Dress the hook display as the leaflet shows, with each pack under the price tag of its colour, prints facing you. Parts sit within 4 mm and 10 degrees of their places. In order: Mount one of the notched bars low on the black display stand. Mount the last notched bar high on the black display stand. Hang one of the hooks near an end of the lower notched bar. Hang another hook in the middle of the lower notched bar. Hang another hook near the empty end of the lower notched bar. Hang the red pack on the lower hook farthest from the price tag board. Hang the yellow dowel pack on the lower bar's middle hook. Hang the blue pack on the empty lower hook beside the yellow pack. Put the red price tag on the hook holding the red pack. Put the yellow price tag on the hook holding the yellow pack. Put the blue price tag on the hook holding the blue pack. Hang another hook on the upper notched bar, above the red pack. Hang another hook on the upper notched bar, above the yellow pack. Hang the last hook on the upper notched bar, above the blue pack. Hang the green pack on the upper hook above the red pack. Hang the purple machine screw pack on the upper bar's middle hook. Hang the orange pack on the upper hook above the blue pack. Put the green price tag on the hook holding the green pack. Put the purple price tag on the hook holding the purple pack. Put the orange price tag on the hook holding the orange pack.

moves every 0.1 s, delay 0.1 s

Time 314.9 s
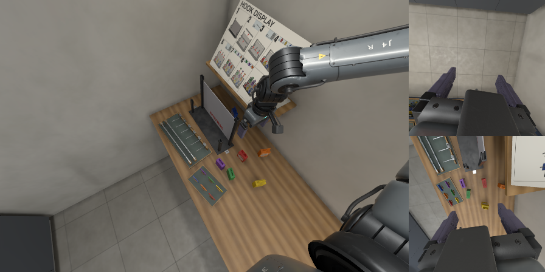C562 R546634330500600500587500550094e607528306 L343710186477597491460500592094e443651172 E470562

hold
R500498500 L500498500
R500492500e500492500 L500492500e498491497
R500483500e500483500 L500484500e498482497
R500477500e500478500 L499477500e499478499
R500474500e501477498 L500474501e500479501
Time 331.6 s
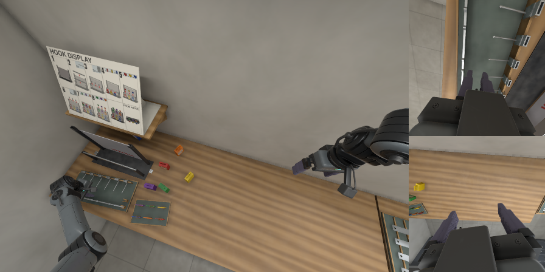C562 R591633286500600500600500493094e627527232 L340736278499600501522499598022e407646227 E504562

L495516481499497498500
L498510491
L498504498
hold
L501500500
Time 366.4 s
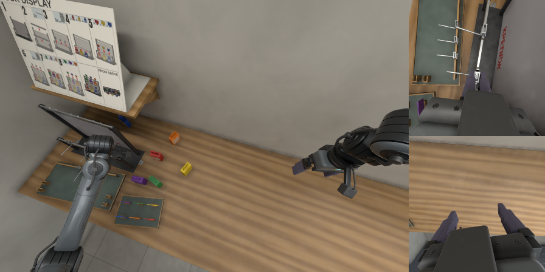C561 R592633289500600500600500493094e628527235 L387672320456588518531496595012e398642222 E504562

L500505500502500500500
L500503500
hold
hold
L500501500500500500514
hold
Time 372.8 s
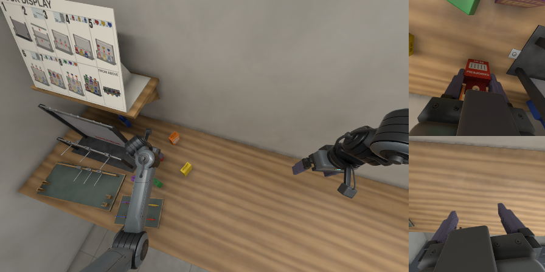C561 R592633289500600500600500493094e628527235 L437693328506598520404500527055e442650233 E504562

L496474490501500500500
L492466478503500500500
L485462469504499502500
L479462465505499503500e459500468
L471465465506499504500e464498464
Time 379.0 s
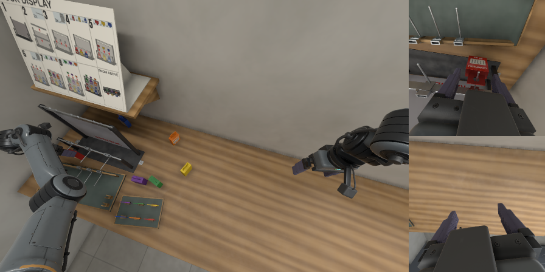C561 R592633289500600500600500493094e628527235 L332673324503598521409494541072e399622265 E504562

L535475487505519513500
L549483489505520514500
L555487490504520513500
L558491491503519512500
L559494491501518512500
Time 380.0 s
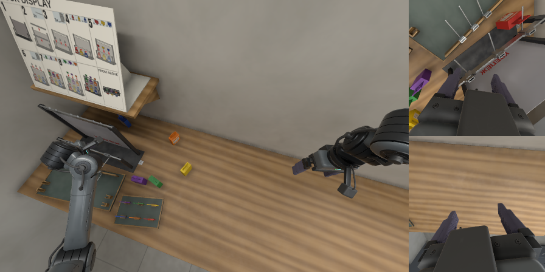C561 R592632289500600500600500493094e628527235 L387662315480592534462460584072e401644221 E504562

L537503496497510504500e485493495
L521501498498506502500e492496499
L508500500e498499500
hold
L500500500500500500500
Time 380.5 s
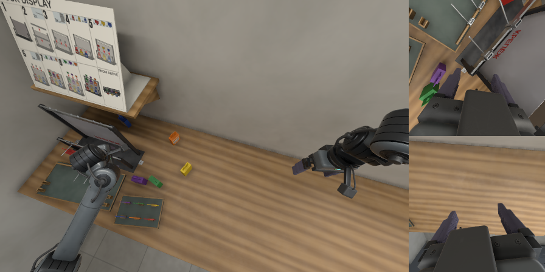C561 R592633289500600500600500493094e628527235 L401663313479592534476462589072e397642219 E504562

hold
hold
R500498500 L499501501
R500495500e500495500 Le507499498
R500490500e500490500 Le511496496
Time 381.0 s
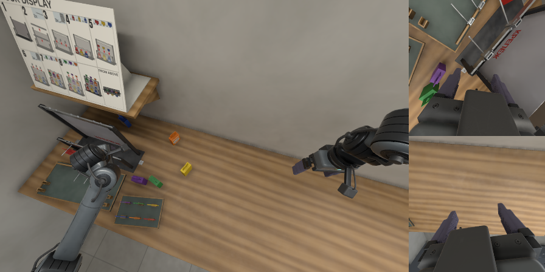C561 R592632289500600500600500493094e628526234 L400663313479592534476462589072e398642219 E504562

R500487500e500486501 Le514493495
R500484500e500484501 Le517492495
R500483500e500482500 Le521491495
R500482500e500482500 Le523491495
R501483500e500483500 Le523492496
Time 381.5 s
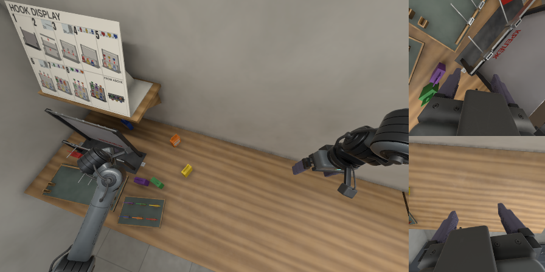C562 R591632285500600500600500493094e627526230 L400673310479592534476462589072e407647213 E504562

R500486500e500486500 Le520492497
R500489500e500489500 L500499500e516494498
R500493500e500493500 Le509496499
hold
L500500500
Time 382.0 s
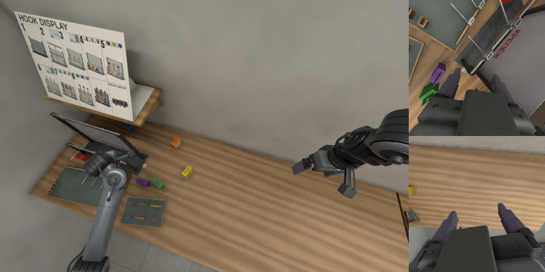C562 R590634285500600500600500493094e626529230 L398680309479592534476462589072e413651212 E504562

hold
hold
L512501499499503501500
L527502498498507503500
L543504496495512504500
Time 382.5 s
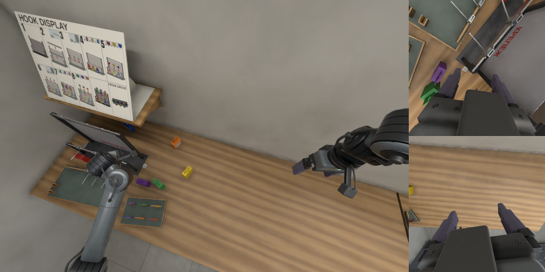C562 R590634285500600500600500493094e626529230 L404680309479592533481463591072e408650212 E504562

L554507494493515504500
L559509494492516503500
R500500500 L562511493491517501500
L563512494490518500500
L563512495489519499500
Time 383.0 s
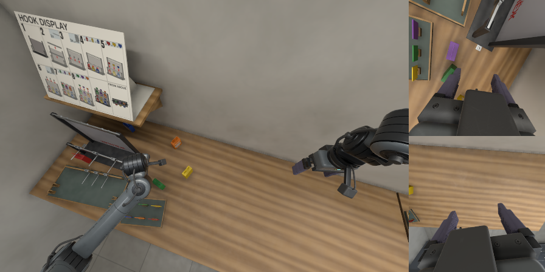C562 R590634285500600500600500493094e626529230 L438687305483596523515479597072e400646222 E504562

L563513496488521497500
L563515497487522495500
L561517498486522494500
L556516500487522494500
L542512502491519495500
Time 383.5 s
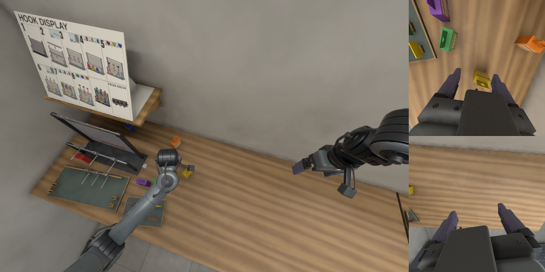C562 R590634285500600500600500493094e626528230 L470695304497600503552499585072e426651228 E504562

L527508504495514496500
L513505503498508498500
L505502502500504500500
L501501501
L500500501500500500500
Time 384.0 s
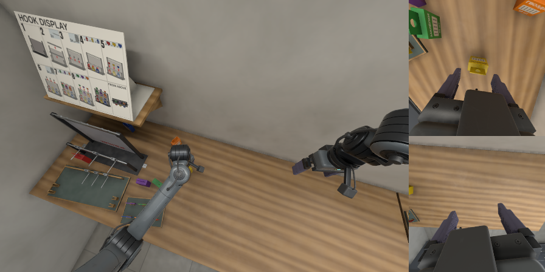C562 R590634285500600500600500493094e626529230 L475697305499600500562500579072e434652229 E504562

hold
hold
hold
L500508501500501499500
L500518502
L500524501
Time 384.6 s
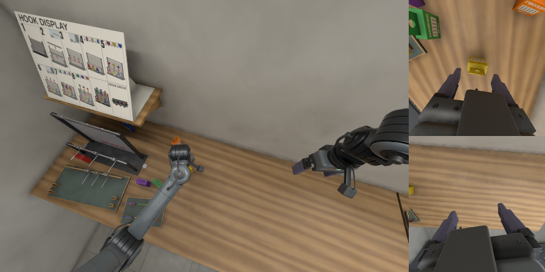C562 R590634285500600500600500493094e626529230 L475701306500600500562500578072e437652228 E504562

L500525500
L500524500
L500520500
L500512500
hold
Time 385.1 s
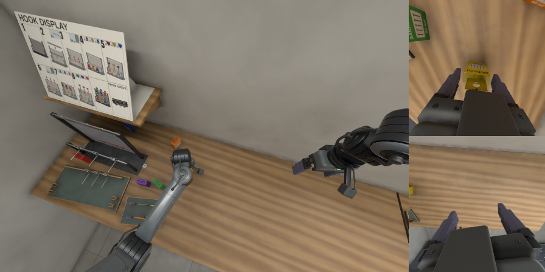C562 R590634285500600500600500493094e626529230 L475712306500600500562500578072e443652225 E504562

hold
L500499500500500500497
L500500500
hold
hold
L500500500500500500497
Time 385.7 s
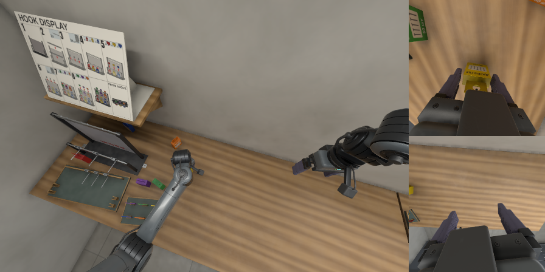C562 R590634285500600500600500493094e626529230 L475712306500600500562500578069e443652225 E504562

hold
L500500500500500500497
hold
L500500500500500500497
hold
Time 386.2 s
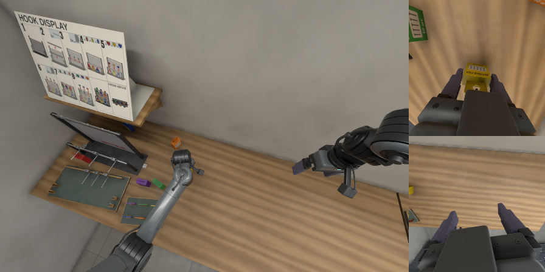C562 R590634285500600500600500493094e626529230 L475712306500600500562500578060e443652225 E504562

L500500500500500500497
hold
L500500500500500500497
hold
L500500500500500500497
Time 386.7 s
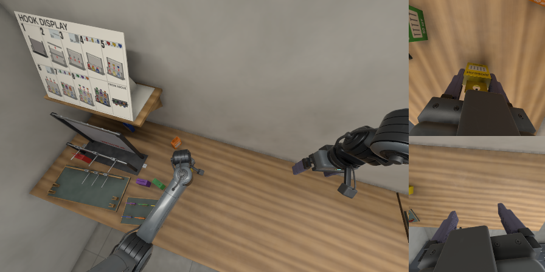C562 R590634285500600500600500493094e626529230 L475712306500600500562500578055e443652225 E504562

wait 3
L500493500
L499484499500499500500
L496474491502492501500
L491467481504483501500
L479465473505476501500
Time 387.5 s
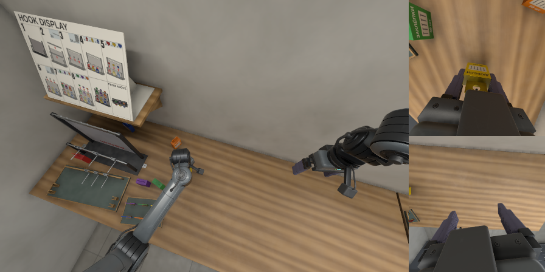C562 R590634285500600500600500493094e626529230 L474701302499600503552497585055e433653225 E504562

L467465472506472501500
L457468475507471500500
L452473477507471499500e438483491
L449478479507471498500
L447481483508471498500
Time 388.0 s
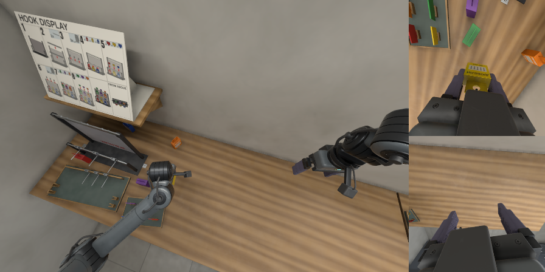C562 R590634285500600500600500493094e626529230 L451685289495599515501485599055e400646219 E504562

L445485485508473497500
L444488488507475495500e484492456
L444491492507476494500e513506443
L443494495507476494500e536514445
L442498497506477494500e551518462
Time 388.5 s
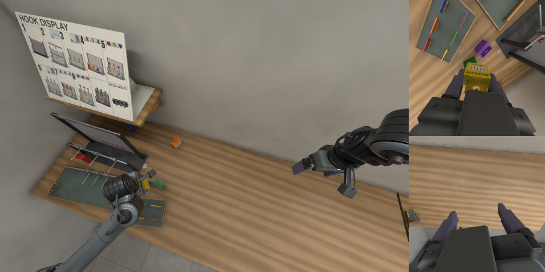C562 R590634285500600500600500493094e626529230 L424679283495597526458475587055e398645195 E504562

L441500500506479494500e569521481
L440503502506480493500e582521505
L440508502505481492500e570516530
L442511506504483491500e545510549
L443512510503484490500e526504559
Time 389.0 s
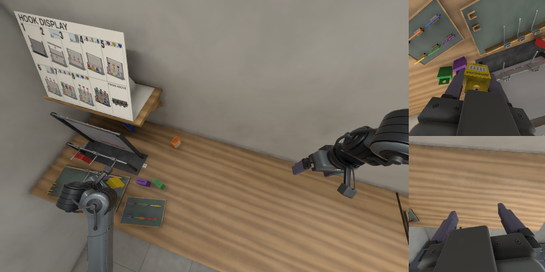C562 R590634285500600500600500493094e626529230 L392680284498594535425476562055e433654202 E504562

L446515514503485489500e509498564
L449519518503486489500
L451521523502488490500
L454523528501490490500
L463524534501492491500
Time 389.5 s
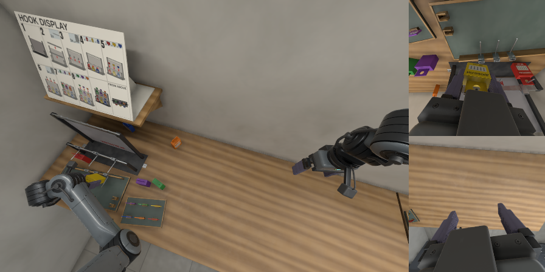C562 R590634285500600500600500493094e626529230 L363689293508591540408491539055e429649238 E504562

L473525538501495492500
L487520533500498495500
L498513525500499498500
L503508514
L503503508
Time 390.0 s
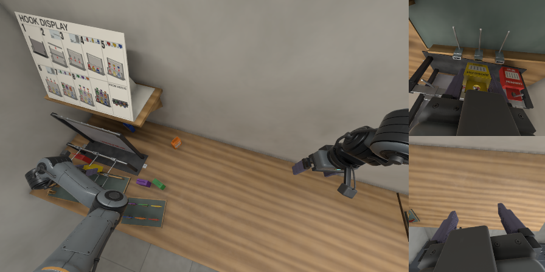C562 R590634284500600500600500493094e626529230 L353699308514590542405500531055e422636259 E504562

hold
hold
hold
hold
hold
L502502505499500500500
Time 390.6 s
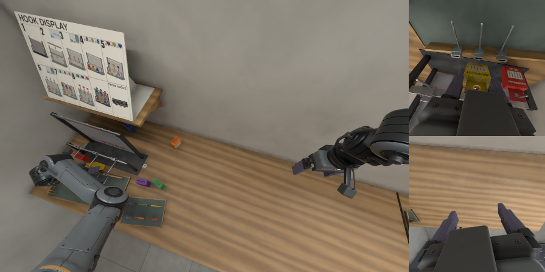C562 R590634285500600500600500493094e626529230 L353699310514590542405500531055e423636259 E504562

L503503509497500501500
L503502510494501502500
L502502507492500502500
L502503504491500503500
L501502503490500504500
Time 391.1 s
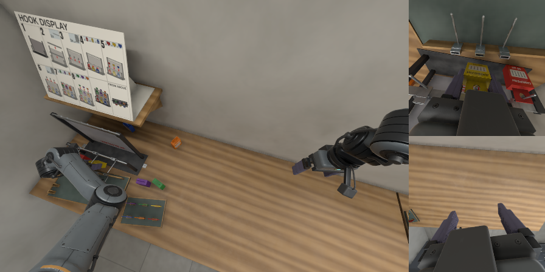C562 R590634285500600500600500493094e626529230 L355701314511594531405500532055e421635260 E504562

L501502503489500503500
L500502502489500503500
L501501502490500503500
L501501502490500504500
L501502503490500504500
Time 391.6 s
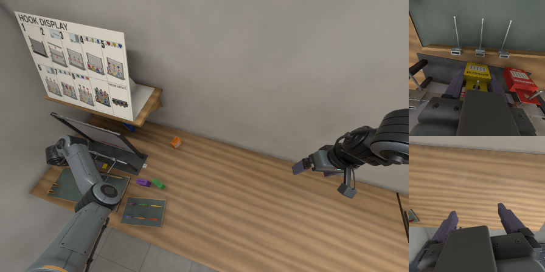C562 R590634285500600500600500493094e626529230 L355702315503600509405500532055e415632262 E504562

L500502503490500503500
L500503502493500502500
L500504502497500501500
hold
hold
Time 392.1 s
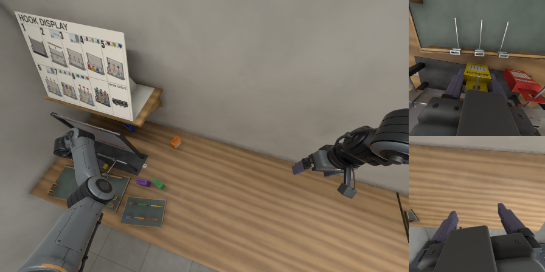C562 R590634285500600500600500493094e626529230 L355704316501600501405501532055e413628265 E504562

hold
hold
L500501500500500500517
hold
hold
L501500500
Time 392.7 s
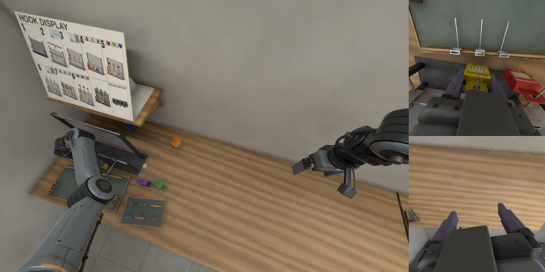C562 R590634285500600500600500493094e626529230 L355704316501600501405500532065e413628265 E504562

hold
L500500500
hold
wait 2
L500487500e496501498
L499474499501500501500e493505491
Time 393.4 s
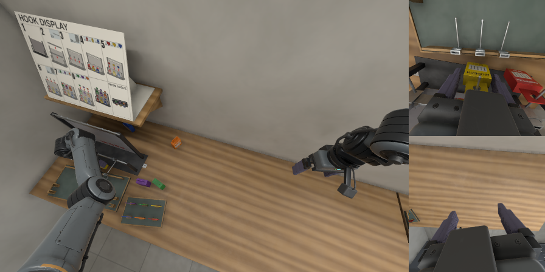C562 R590634285500600500600500493094e626529230 L356703316501600501405501532072e412629264 E504562

L498468498506502507500e500519477
L500468496512504512472e507534460
L510469493514509516500e511539447
L520469491512514519500e514537440
L528471491510517522500e518532437
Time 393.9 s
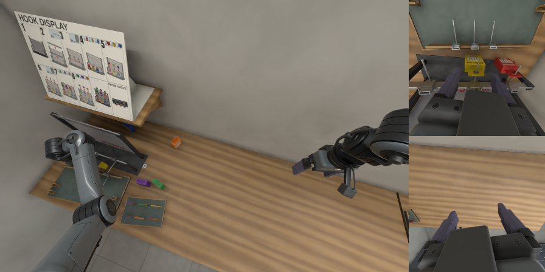C562 R590634284500600500600500493094e626528230 L357686314482597518411476539072e416645242 E504562

L537473491507520525500e527526441
L545476491506523527500e534520443
L549480493504524527500e534514443
L552485495504523526500e526508444
L554489499504522525500e517503447
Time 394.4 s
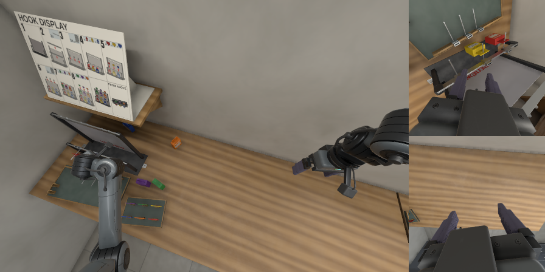C562 R590634285500600500600500493094e626528230 L380673309453577543454437562044e430654211 E504562

L556494503504521523500e509499454
L556498507504521522500e504497464
L556502511503521521500e501497476
L554506516501520522500e500499490
L549507519500518521500e500500501
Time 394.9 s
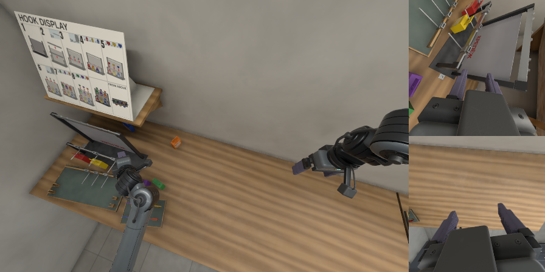C562 R590634284500600500600500493094e626528230 L413672314447550569515426565044e433653195 E504562

L536507518499513517500
L522506515499509512500
L511503508499505506500
L503501502
L500500500
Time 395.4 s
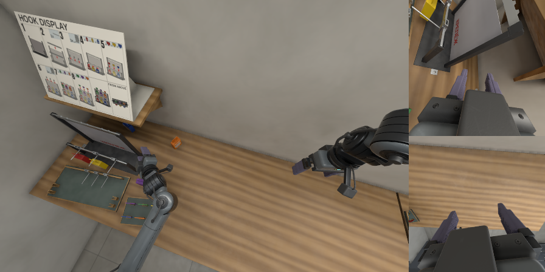C562 R590634285500600500600500493094e626529230 L424674320449541576539432562044e433654198 E504562

hold
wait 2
R500501500
R500503500e500503500 Le500503501
R500506500e500507500 Le500507501
R500509500e500510500 L500499500e501511502
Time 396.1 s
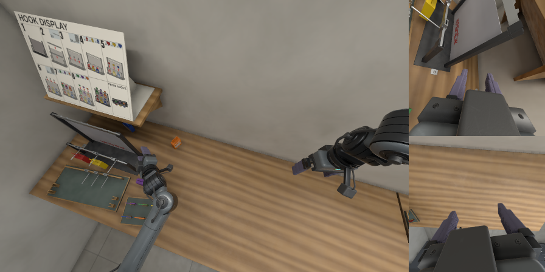C562 R590636285500600500600500493094e626530230 L424674320449541576538432562044e433655199 E504562

R500512500e500512500 Le502513502
R500515500e500515500 Le503515503
R500517500e500517500 Le504518503
R500518500e500519499 Le505519504
R500519500e500520499 Le505520505
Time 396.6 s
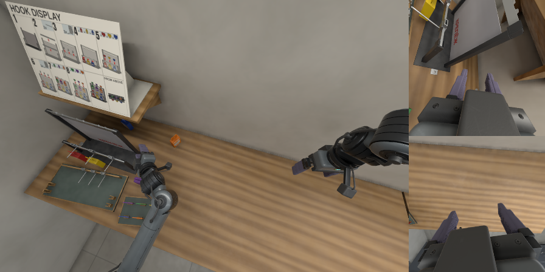C562 R591636285500600500600500493094e627532230 L426667320449541576538432562044e437657200 E504562

R500520500e500520500 Le506521506
R500521500e500520500 Le507521507
R500520500e500520500 Le507521507
R500519500e500520500 Le508521508
R500518500e500519499 Le508519508
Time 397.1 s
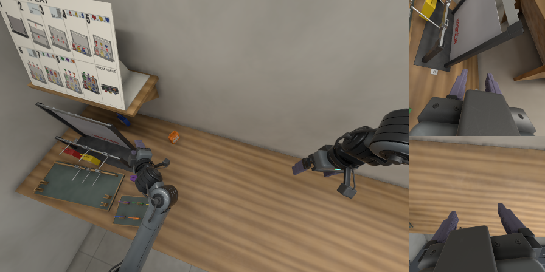C562 R589636283500600500600500493094e625531229 L424656318449541576538432562044e438657202 E504562

R500517500e500517500 Le507517507
R500515500e500515500 Le507514507
R500512500e500512500 L500501500e506512506
R500509500e500509500 Le505509504
R500506500e500506500
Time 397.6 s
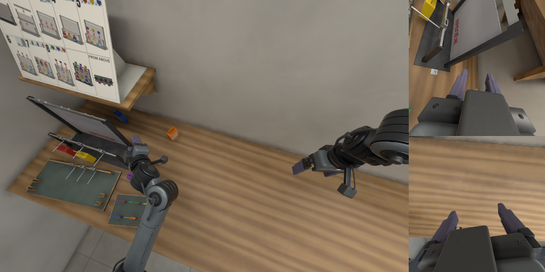C562 R589633284500600500600500492094e625528229 L424645320450541576539432562044e441654207 E504562

R500503500
hold
hold
R500501500
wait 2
L501504507501501501500e501500499
